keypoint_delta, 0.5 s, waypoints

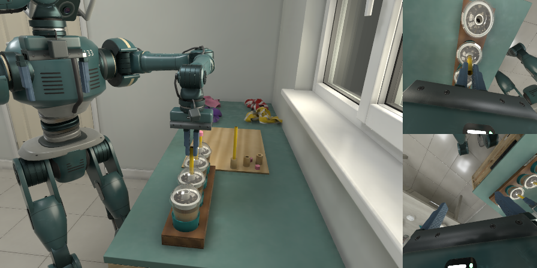R -325 139 625, 0 100 0, 70 0 72, 110. L -23 323 707, 0 100 0, -99 0 13, 11. Base. Camera 530, 1 36 93, 100 -1 0

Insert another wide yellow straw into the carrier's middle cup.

R500500500 L500520500510500499490500502 B500500500
